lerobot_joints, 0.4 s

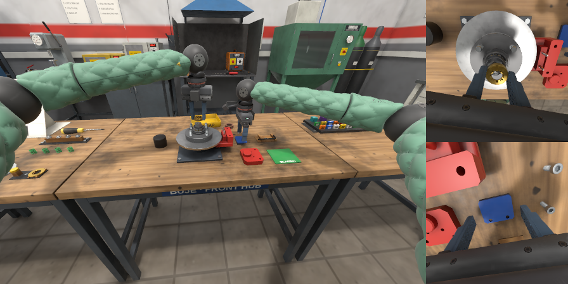R joints 97 46 -91 101 95 -93 -35, 798 -217 43, 0 0 -100, 100 0 0, 78. L joints 104 26 -86 97 -77 98 -121, 754 -12 162, 0 0 -100, -23 -97 0, 35. Torso joints 478. Base. Head -6 31. Camera 153 -11 410, 85 -9 -53, -10 -99 0
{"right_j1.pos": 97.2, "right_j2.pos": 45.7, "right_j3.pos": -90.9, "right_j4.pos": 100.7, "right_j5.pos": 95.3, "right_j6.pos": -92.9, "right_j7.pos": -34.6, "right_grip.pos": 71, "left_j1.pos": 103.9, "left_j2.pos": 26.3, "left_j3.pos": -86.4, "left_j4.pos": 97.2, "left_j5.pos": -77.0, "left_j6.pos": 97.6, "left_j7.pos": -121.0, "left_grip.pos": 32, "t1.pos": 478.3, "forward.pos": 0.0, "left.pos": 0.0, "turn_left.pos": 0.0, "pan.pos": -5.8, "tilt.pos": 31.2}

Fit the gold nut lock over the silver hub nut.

{"right_j1.pos": 97.2, "right_j2.pos": 45.7, "right_j3.pos": -90.9, "right_j4.pos": 100.7, "right_j5.pos": 95.3, "right_j6.pos": -92.9, "right_j7.pos": -34.6, "right_grip.pos": 71, "left_j1.pos": 103.8, "left_j2.pos": 26.6, "left_j3.pos": -86.4, "left_j4.pos": 97.4, "left_j5.pos": -77.0, "left_j6.pos": 97.6, "left_j7.pos": -121.1, "left_grip.pos": 23, "t1.pos": 478.3, "forward.pos": 0.0, "left.pos": 0.0, "turn_left.pos": 0.0, "pan.pos": -5.8, "tilt.pos": 31.2}
